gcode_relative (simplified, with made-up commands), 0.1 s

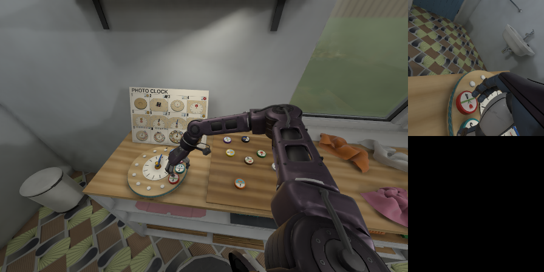R 452 -117 72, 0 0 -100, 1 100 0, 51, tips 13 7 104, 20 71 106, 5 71 106, -9 34 55, -18 32 50. Base. Camera 124 -44 555, 64 -37 -67, -50 -87 0

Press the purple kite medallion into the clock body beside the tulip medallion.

G91 G1 X-2.5 Y-11.7 Z0.7 A0.0 B0.0 C-2.5 S62.1
M100 (thumb) 0.0 -3.1 0.0
M100 (index) 0.0 3.0 0.0
M100 (middle) 0.0 3.0 0.0
